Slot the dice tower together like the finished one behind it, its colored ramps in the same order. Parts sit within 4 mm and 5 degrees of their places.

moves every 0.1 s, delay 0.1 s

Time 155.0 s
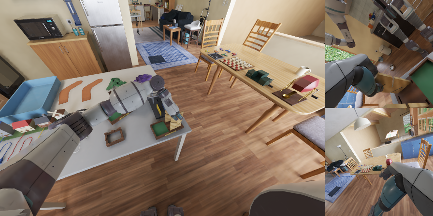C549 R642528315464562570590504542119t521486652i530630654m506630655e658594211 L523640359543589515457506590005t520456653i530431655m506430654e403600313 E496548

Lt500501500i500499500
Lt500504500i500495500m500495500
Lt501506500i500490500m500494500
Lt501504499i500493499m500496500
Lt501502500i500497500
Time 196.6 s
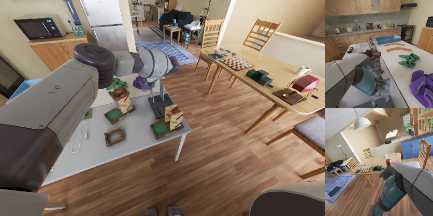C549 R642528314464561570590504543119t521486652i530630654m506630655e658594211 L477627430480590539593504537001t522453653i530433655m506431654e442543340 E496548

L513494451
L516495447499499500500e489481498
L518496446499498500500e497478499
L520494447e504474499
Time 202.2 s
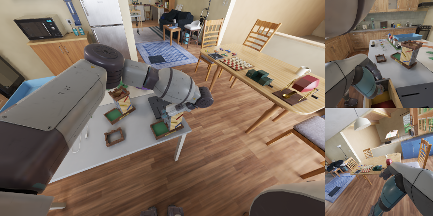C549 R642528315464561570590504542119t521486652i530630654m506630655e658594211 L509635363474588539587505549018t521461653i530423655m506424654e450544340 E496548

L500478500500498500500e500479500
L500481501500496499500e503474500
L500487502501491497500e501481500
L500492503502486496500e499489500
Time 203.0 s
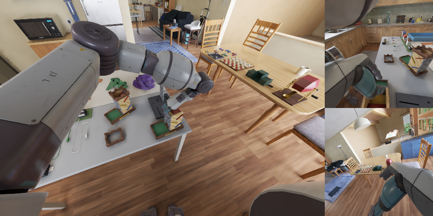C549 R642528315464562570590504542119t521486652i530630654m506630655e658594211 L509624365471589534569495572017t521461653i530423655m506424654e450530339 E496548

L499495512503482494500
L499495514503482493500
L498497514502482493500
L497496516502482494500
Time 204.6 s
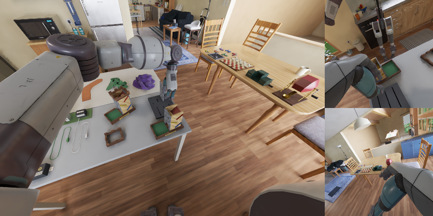C549 R642528315464561570590504543119t521486652i530630654m506630655e658594211 L505620391475595517463474589017t521461653i530423655m506424654e432536339 E496548

L497500517503482494500
L497500518503483494500
L497501518503483493500
L497501518503482493500
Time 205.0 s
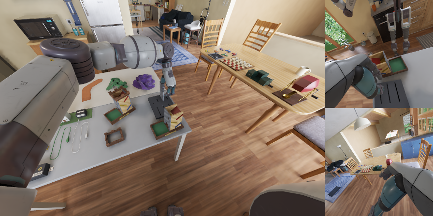C549 R642528315464561570590504543119t521486652i530630654m506630655e658594211 L504620399479597515439475575017t521461653i530423655m506424654e427538338 E496548

L496501518503482494500
L497500518504482494500
L497500519504482494500
L497500519503482494500
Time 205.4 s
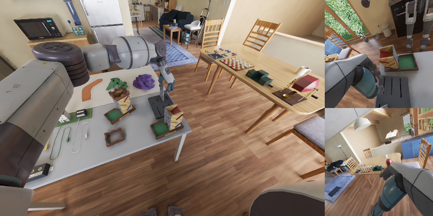C549 R642528315464561570590504543119t521486652i530630654m506630655e658594211 L503620405483598514421478557017t521461653i530423655m506424654e421540337 E496548

L497501520503482494500
L497502520503482494500
L497502521504482494500
L497501521504482494500
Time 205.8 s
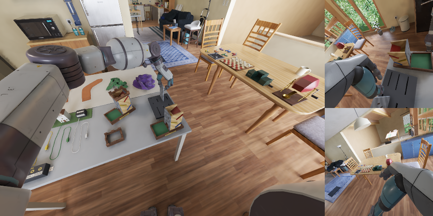C549 R642528315464561570590504543119t521486652i530630654m506630655e658594211 L502621415488598513406484530017t521461653i530423655m506424654e416542336 E496548

L497501522504482493500
L497502523503482493500
L496503523503482494500
L497503524504482494500
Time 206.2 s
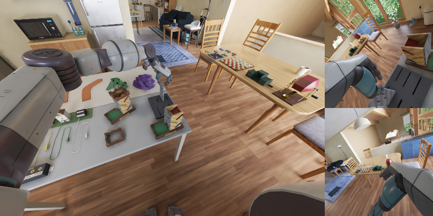C549 R642528315464561570590504543119t521486652i530630654m506630655e658594211 L501621424492599515401491506017t521461653i530423655m506424654e412544335 E496548

L497503524504483494500
L496504523503484495500
L496504520503486496500
L498504517503488496500
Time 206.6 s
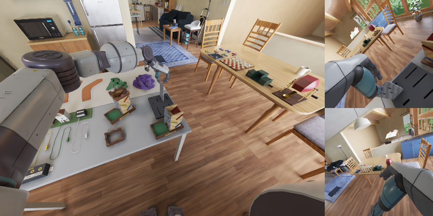C549 R642528315464562570590504542119t521486652i530630654m506630655e658594211 L499623434496598517402500480017t521461653i530423655m506424654e411545334 E496548

L498503512502491497500
L499502508502495498500
L499501504
L500501501501499500500
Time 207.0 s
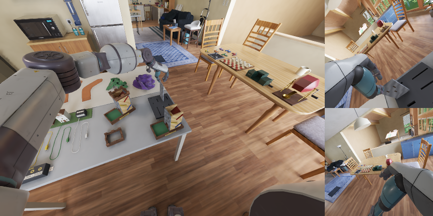C549 R642528315464562570590504542119t521486652i530630654m506630655e658594211 L499624440498598519406505466017t521461653i530423655m506424654e411546334 E496548

L500500500
hold
hold
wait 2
L500501499
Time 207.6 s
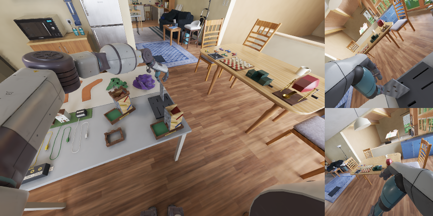C549 R642528315464562570590504542119t521486652i530630654m506630655e658594211 L499624440498598520406505466017t521461653i530423655m506424654e411546334 E496548

hold
hold
hold
L500506501
L500513501499500501500
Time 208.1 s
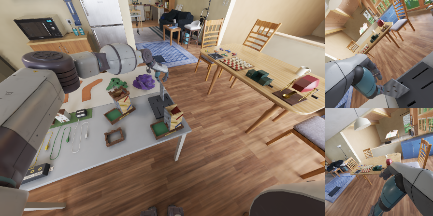C549 R642528315464561570590504542119t521486652i530630654m506630655e658594211 L499624440498598520406505466017t521461653i530423655m506424654e411546334 E496548

L500519500
L500518500
L500515501
L500511500
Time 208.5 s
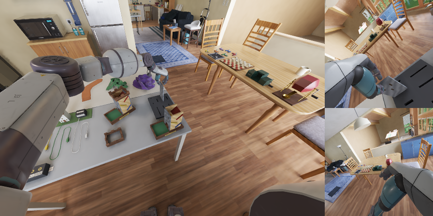C549 R642528315464562570590504542119t521486652i530630654m506630655e658594211 L498632440497598519406504466017t521461653i530423655m506424654e413550334 E496548

hold
L500502499
hold
hold
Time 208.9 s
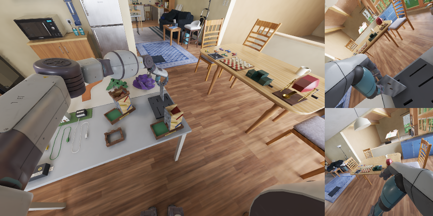C549 R642528315464561570590504542119t521486652i530630654m506630655e658594211 L498634440497598519406504466017t521461653i530423655m506424654e413551334 E496548

Lt500498500i500502500m500501500
Lt500495500i500506500m500504500
Lt500495500
Lt500495500i500506500m500505500
Lt500496500i500506500m500505500
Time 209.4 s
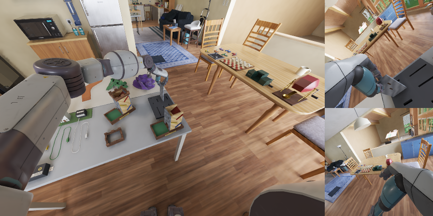C549 R642528315464562570590504542119t521486652i530630654m506630655e658594211 L498634440497598519406504466009t521457653i530428655m506427654e413551334 E496548

Lt500496500i500506500m500505500
Lt500501500i500502499m500505500
Lt500499499i499503499m500501500
Lt501491497i499506498m500501499
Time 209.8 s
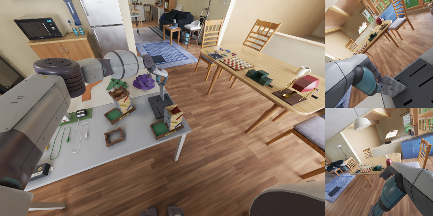C549 R642528315464561570590504542119t521486652i530630654m506630655e658594211 L499634440497598519406504466004t521456654i530432655m506432655e413551334 E496548

Lt502483495i499510497m500502498
Lt502479493i499513495m501505497
Le499507499
Li500514495e498517497
Le497523496
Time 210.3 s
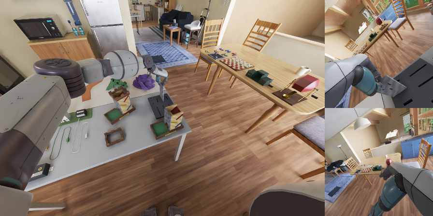C549 R642528315464561570590504542119t521486652i530630654m506630655e658594211 L499634440497598519406504466001t521454653i529433655m506432654e413552334 E496548

Le498525496
L500501500e499525495
Le501525495
Le503526495
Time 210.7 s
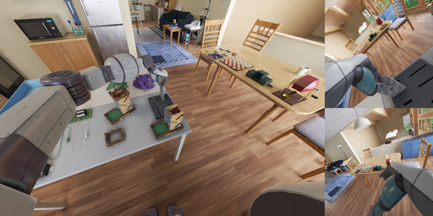C549 R642528315464562570590504543119t521486652i530630654m506630655e658594211 L499634440497598519406504466001t522454653i531433655m506432654e412563332 E496548

Le504526494
Le506525494
Le508525494
Le509525494
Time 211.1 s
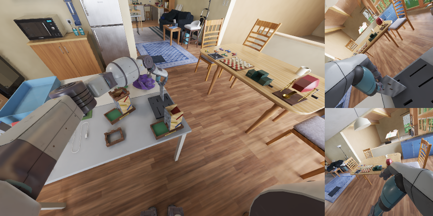C549 R642528315464561570590504543119t521486652i530630654m506630655e658594211 L499634440497598519406504466001t522454653i531433655m506432654e414574330 E496548

Le511525494
L500500501e512524494
Le514523494
Le515522494
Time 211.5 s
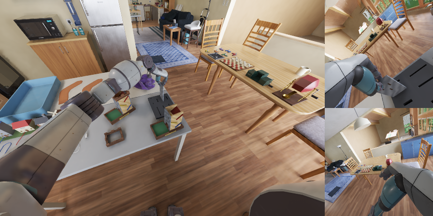C549 R642528315464562570590504542119t521486652i530630654m506630655e658594211 L499634440498598519406504466001t522454653i531433655m506432654e418584327 E496548

L500499500e515519494
L500492500e509509497
L500483499
L502477498
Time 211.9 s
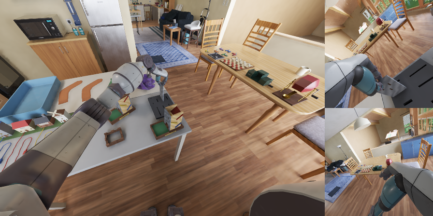C549 R642528314464562570590504542119t521486652i530630654m506630655e658594211 L498633440498598519406504466001t522454653i531433655m506432654e424592325 E496548

L504479494
L510485483500499500500
L516490471500498500500
L522495462e492523486
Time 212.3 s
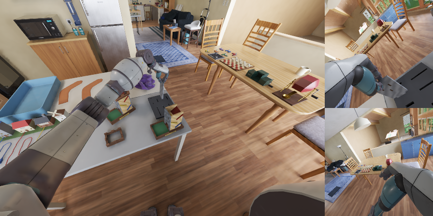C549 R642528315464561570590504543119t521486652i530630654m506630655e658594211 L501624437497598519406504465001t521454653i531434655m506432654e421590325 E496548

L527494458500499500500e497524486
L530496455500498500500e497520487
L531495456
L531498456499499500500
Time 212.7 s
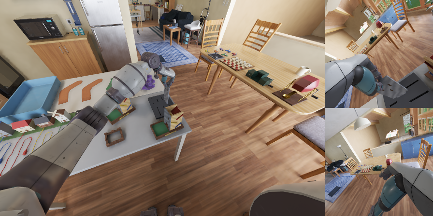C549 R642528315464561570590504543119t521486652i530630654m506630655e658594211 L511622419496598520407504463001t521454653i531434655m506432654e418599319 E496548

L530500456499498500500
L529502455
L527502454500499500500
L523504454499499500500e509524485
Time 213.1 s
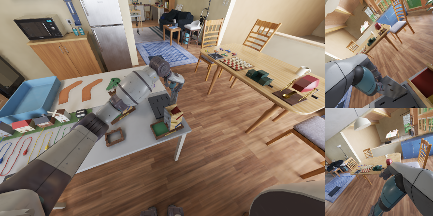C549 R642528315464562570590504543119t521486652i530630654m506630655e658594211 L524621400496598520408504461001t521454653i531434655m506432654e419606315 E496548

L518506456499499500500e513529481
L512507462499499500500
L507505469500499500500
L502505478
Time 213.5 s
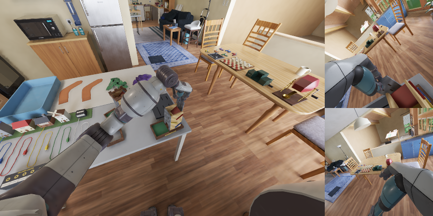C549 R642528315464561570590504543119t521486652i530630654m506630655e658594211 L532624382496598520409504459001t521454653i531434655m506432654e422616308 E496548

L501505485
L500502493
L500501498499500500500
hold
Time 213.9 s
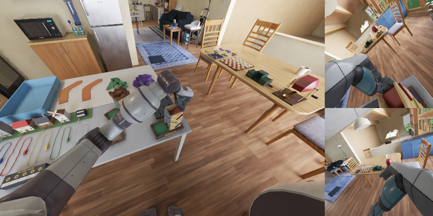C549 R642528315464561570590504543119t521486652i530630654m506630655e658594211 L533625375496598520409504459001t521454653i531434655m506432654e422620305 E496548

hold
L499501499500499499500e502505496
L498503499500498499500e503510491
L498505498500497498500e504512489
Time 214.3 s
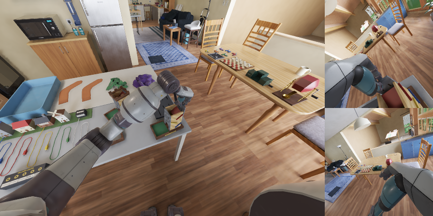C549 R642528315464562570590504542119t521486652i530630654m506630655e658594211 L533625374496598519409505458001t521454653i531434655m506432654e422620304 E496548

L498504498500497498500e503511490
L497505498e503511490
L497504499500498499500e503509492
Le502505495
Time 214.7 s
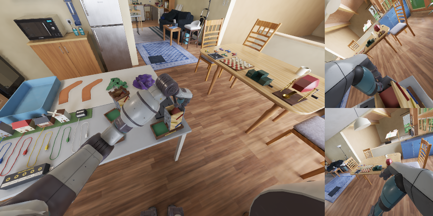C549 R642528315464562570590504542119t521486652i530630654m506630655e658594211 L532627374498598519411506455001t521454653i531434655m506432654e423625300 E496548

hold
Lt503481494
hold
hold
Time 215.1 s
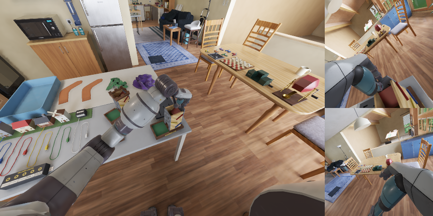C549 R642528315464561570590504542119t521486652i530630654m506630655e658594211 L531628373498598519412507454001t522454653i531434655m506432654e424626299 E496548

L500501499
hold
L500502499
L500503500
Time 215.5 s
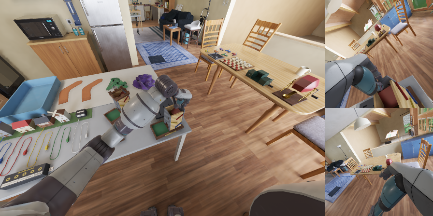C549 R642528315464562570590504542119t521486652i530630654m506630655e658594211 L531628373498598519412507454001t522453653i531433655m506431654e424627298 E496548

L500505500
L500505500
hold
L500501500
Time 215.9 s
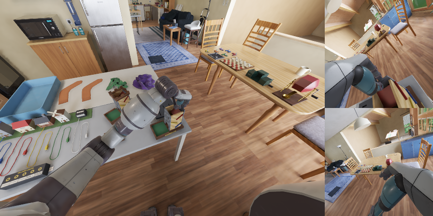C549 R642528315464562570590504542119t521486652i530630654m506630655e658594211 L531630373498598519412507454001t522453653i531433655m506431654e424627298 E496548

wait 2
L500504500
L499508500
L499510499500501499500
L499509499
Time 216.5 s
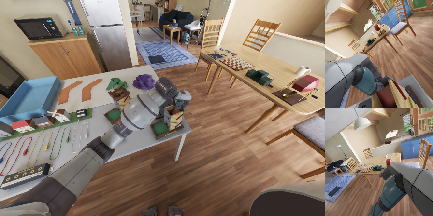C549 R642528315464562570590504542119t521486652i530630654m506630655e658594211 L531631373498598519412507454001t522453653i531433655m506431654e424628297 E496548

L499507500
hold
hold
hold
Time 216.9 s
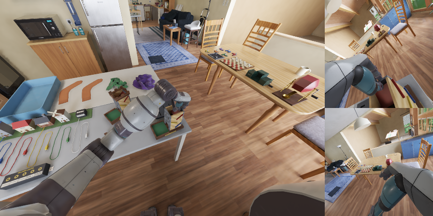C549 R642528315464562570590504542119t521486652i530630654m506630655e658594211 L531634373499598519411508454001t522453653i531433655m506431654e423629296 E496548

Lt502491497i499507497m500503499
L500501500t501500500i500501500m500501500
L500500500t500501500i500499500m500499500
L500498500
L500490500t500501500i500499500m500499500
L499482500i500499500m500499500
L494478498501500501500t500504500i500494500m500495500
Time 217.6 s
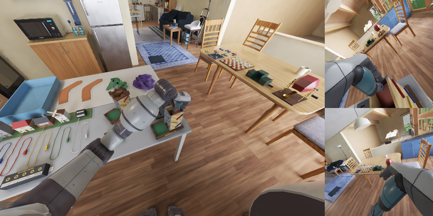C549 R642528315464562570590504542119t521486652i530630654m506630655e658594211 L531632373499598519411508454005t521456654i531431656m506430655e423629296 E496548

L486480496501500502500t500507500i500490499m500491500
L471483492502500503500t500510500i500488499m500489500e490504492
L457487489502500503500t500511500i499488499m500489500e481508484
L449493486501500503500t500511500i499489500m500489500
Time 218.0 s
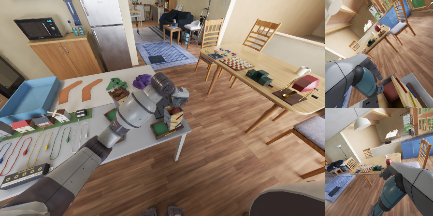C549 R642528315464561570590504543119t521486652i530630654m506630655e658594211 L524623371497598521411507455020t521462654i531422655m506421654e420627297 E496548

L446495486501500502500t500511500i499489500m499489500
L445500485501500502500t500511500i500490500m499489500
L446504485t500512500i500489500m500489500e453497473
L446507485500500502500t500512500i500489500m500489500
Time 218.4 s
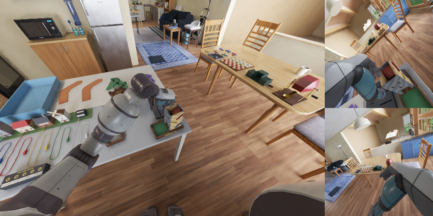C549 R642528315464561570590504543119t521486652i530630654m506630655e658594211 L502621365494597524411506455047t521475654i530408655m506408654e405629287 E496548

L446511485501500502500t500512500i500489500m500489500
L448516485501500502500t500512500i500489500m500489500
L449519485501500502500t500511500i500489500m500488500
L451522485501500502500t500511500i500489500m500488500e459490457
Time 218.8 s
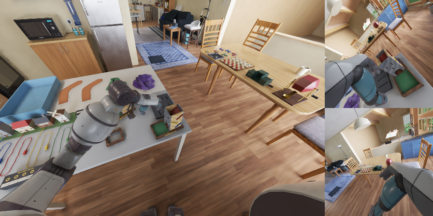C549 R642528314464561570590504543119t521486652i530630654m506630655e658594211 L479625359492596525411504455075t521490654i530395655m506394655e385628272 E496548

L453525485500500503500t500511500i500489500m500489500
L453528486501500503500t500512500i500490500m500489500
L454530486t501511499m500489500
L455531486501500502500t501509498i500493500m500491500e469483454
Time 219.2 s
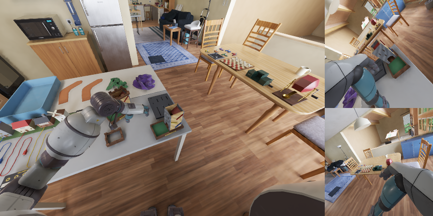C549 R642528315464561570590504543119t521486652i530630654m506630655e658594211 L458636353489596527411502455104t521505654i530380655m506379655e369623252 E496548

L456531486501500502500m500494500e471480457
L455531486501500502500t500503499i500494499e473479459
L456532486e476478461
L457529487501500502500e478476465
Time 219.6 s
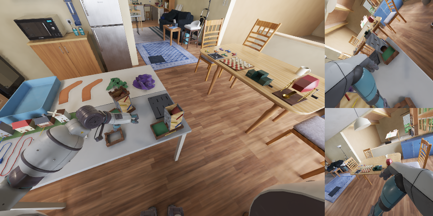C549 R642528315464561570590504543119t521486652i530630654m506630655e658595211 L441647348487595528410501456119t522513652i530373654m506370655e356616233 E496548

L458526489e481476470
L464523490e484479476
L470517493501500501500e488482483
L478512495
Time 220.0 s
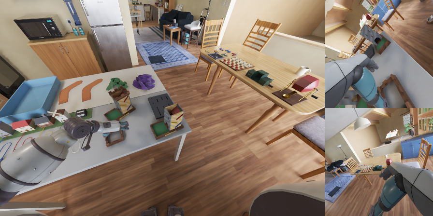C549 R642528315464561570590504543119t521486652i530630654m506630655e658594211 L423659342486594530410500456119t522514652i530370653m506370655e348606220 E496548

L486508496
L493503498
hold
hold
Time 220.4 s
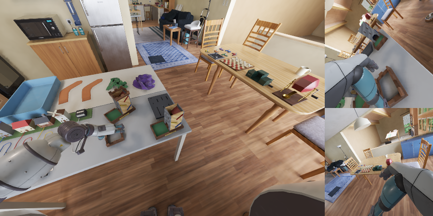C549 R642528315464561570590504543119t521486652i530630654m506630655e658594211 L415664340485594530410500456119t522514652i530370653m506370655e345601216 E496548

hold
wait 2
Lt499507498i501492497m500489498
hold
Li501492497m500490498
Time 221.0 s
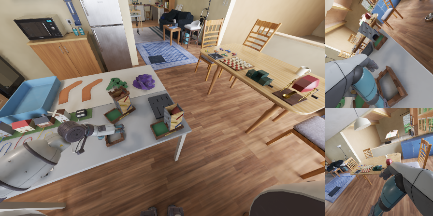C549 R642528315464562570590504542119t521486652i530630654m506630655e658594211 L415664340485594530410500456119t521515651i530368653m506367655e345601216 E496548

Li501495498m500494499
hold
Li500498499m500497500
hold
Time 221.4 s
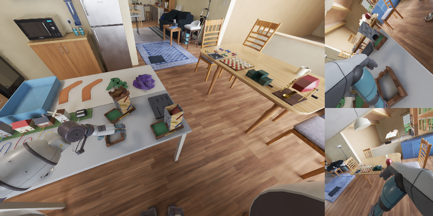C549 R642528315464562570590504542119t521486652i530630654m506630655e658594211 L415664340485594530410500456119t521521649i531360649m505356653e345601216 E496548

hold
hold
L500508500
L500516500
L500521500500499500500
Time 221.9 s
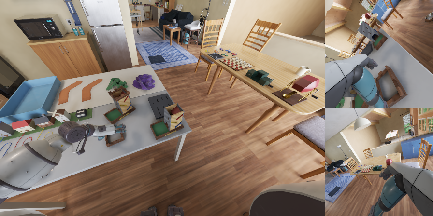C549 R642528315464561570590504542119t521486652i530630654m506630655e658594211 L415665340485594530410500456119t521521649i531359649m505354653e346602216 E496548

L500520500
L500517500
L500513500
L500507500e500500500
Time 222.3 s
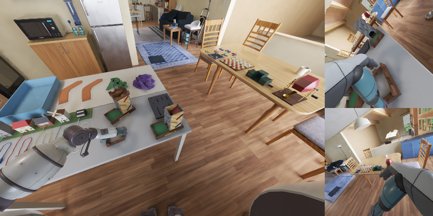C549 R642528315464562570590504542119t521486652i530630654m506630655e658594211 L415674340485594530411500455119t521521649i531359649m505354653e348606215 E496548

L500502500
hold
hold
Lt501491503i499516506m500517502
Lt501488504i499519506m500520502
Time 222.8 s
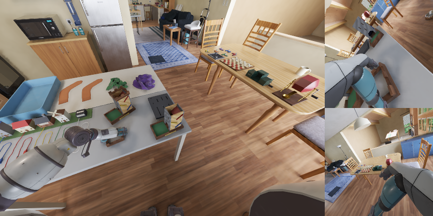C549 R642528315464562570590504542119t521486652i530630654m506630655e658594211 L415675340485594530411500455119t521521649i531359649m505354653e349607216 E496548

hold
Lt500493502i499504501
Lt500496501i499500500m500505500
Li500502501m501500500
